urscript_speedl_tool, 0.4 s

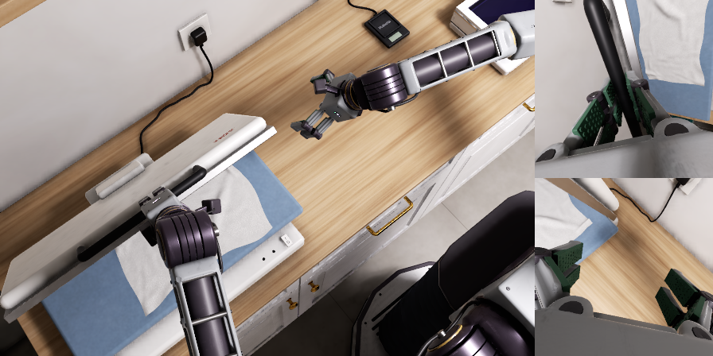R 46 1132 627, -60 77 24, 38 1 93, 111. L -239 970 344, -39 77 50, 47 64 -61, 17. Camera 1377, -4 93 38, 100 4 0

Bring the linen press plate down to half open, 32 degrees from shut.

speedl(in_tool([0.000, 0.001, 0.001, 0.00, 0.00, 0.00]), a=5) # right
rq_move(1) # right
speedl(in_tool([0.000, 0.089, 0.005, 0.02, 0.01, 0.01]), a=5) # left
rq_move(222) # left
